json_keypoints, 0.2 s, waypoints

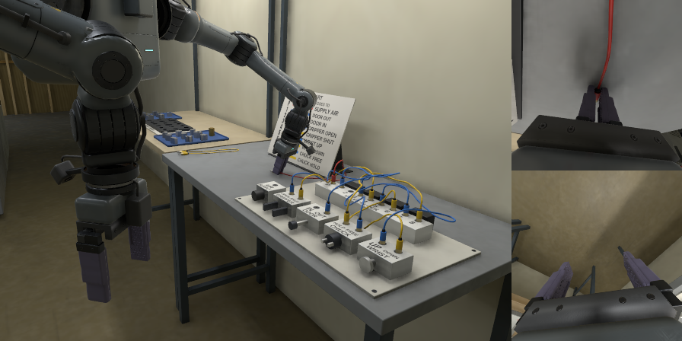R 261 -383 157, 0 0 -100, 0 100 0, 94. L 316 584 16, -32 14 -94, -40 -92 0, 11. Base. Camera 549 -805 456, -21 93 -30, 97 23 1
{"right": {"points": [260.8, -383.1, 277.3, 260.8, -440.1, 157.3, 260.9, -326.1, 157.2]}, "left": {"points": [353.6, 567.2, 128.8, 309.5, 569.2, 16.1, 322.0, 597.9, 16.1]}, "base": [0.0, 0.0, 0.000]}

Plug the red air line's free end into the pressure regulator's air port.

{"right": {"points": [260.9, -383.3, 277.4, 260.9, -440.4, 157.4, 261.0, -326.4, 157.4]}, "left": {"points": [354.1, 570.7, 139.8, 317.3, 575.9, 25.2, 325.1, 594.3, 25.3]}, "base": [0.0, 0.1, 0.000]}
